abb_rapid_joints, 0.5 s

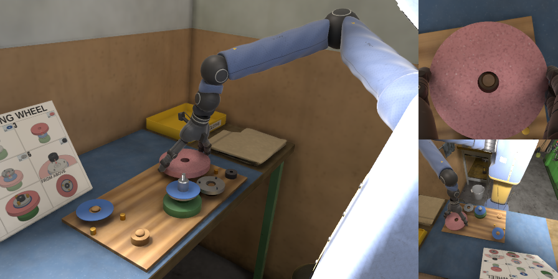R joints 113 47 -121 115 -64 -10 -109, 781 -282 53, 34 -1 -94, -8 -100 -2, 152, tips 0 -97 173, 15 96 175, -15 98 173. Torso joints 641. Base. Camera 55 511 632, 56 -71 -42, -76 -64 7
MoveAbsJ [113.5,46.9,-121.2,115.4,-63.6,-9.8,-109.5], vmax, fine, tool0;
g_MoveTo 152.3;
Set_thumb [0.0,-97.4,173.3];
Set_index [15.2,95.6,174.6];
Set_middle [-15.2,98.3,173.2];
Set_torso [641.2];
Set_base [0.0,0.0,0.0];

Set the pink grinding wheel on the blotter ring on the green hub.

MoveAbsJ [113.3,45.7,-121.6,115.3,-64.7,-10.6,-108.9], vmax, fine, tool0;
Set_thumb [0.0,-102.2,170.6];
Set_index [15.2,100.4,171.8];
Set_middle [-15.2,102.8,170.1];
